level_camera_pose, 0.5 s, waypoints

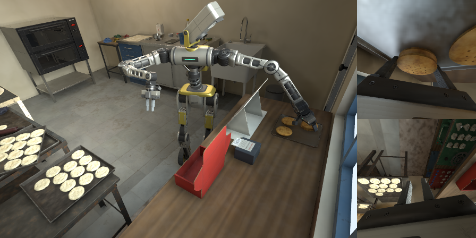R -243 665 1081, -14 91 -40, 95 1 -32, 25. L 789 843 1026, 54 83 13, -22 0 97, 91. Base. Camera 865, -5 57 82, 100 9 0
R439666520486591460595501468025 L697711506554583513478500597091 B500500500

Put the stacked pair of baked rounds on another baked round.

L686700515554583515473500596082
